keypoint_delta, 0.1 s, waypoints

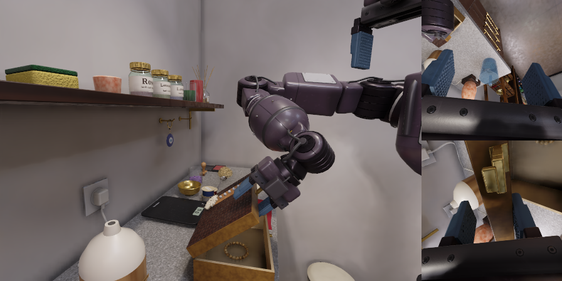R 86 206 427, -70 70 15, 68 72 -14, 49. L 267 -79 291, 0 100 0, 47 0 -88, 94. Camera 390, 0 15 99, 100 -1 0

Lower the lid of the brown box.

R526543494500496500490493502 L499499499
